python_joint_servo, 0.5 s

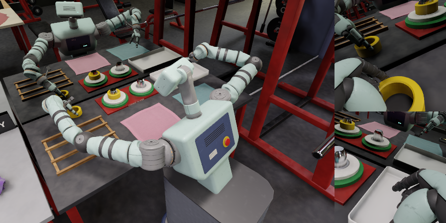R joints 112 120 -78 118 -85 57 -151, 530 -344 128, 7 49 -87, 99 -15 0, 60, tips 12 -10 103, 12 89 104, 5 37 62. L joints 94 51 -38 42 114 -78 26, 785 252 32, -8 -49 -87, -99 16 -1, 47, tips 12 1 105, 13 -81 106, 5 -36 59. Torso joints 74. Base. Camera -308 611 840, 55 -55 -63, -72 -70 -1
right.servo_j([1.963, 2.089, -1.363, 2.065, -1.478, 0.993, -2.643])
right.gripper.move(0.060)
right.move_thumb(0.012, -0.010, 0.103)
right.move_index(0.012, 0.089, 0.104)
right.move_middle(0.005, 0.037, 0.062)
left.servo_j([1.635, 0.894, -0.656, 0.740, 1.991, -1.355, 0.454])
left.gripper.move(0.047)
left.move_thumb(0.012, 0.001, 0.105)
left.move_index(0.013, -0.081, 0.106)
left.move_middle(0.005, -0.036, 0.059)
torso.move(0.074)
base.move(0.000, 0.000, 0.000)

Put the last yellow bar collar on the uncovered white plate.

right.servo_j([1.962, 2.089, -1.365, 2.065, -1.478, 0.990, -2.642])
right.move_index(0.013, 0.089, 0.104)
left.servo_j([1.688, 0.911, -0.715, 0.989, 1.915, -1.360, 0.768])
left.gripper.move(0.032)
left.move_thumb(0.013, -0.017, 0.105)
left.move_index(0.014, -0.064, 0.107)
left.move_middle(0.005, -0.036, 0.055)
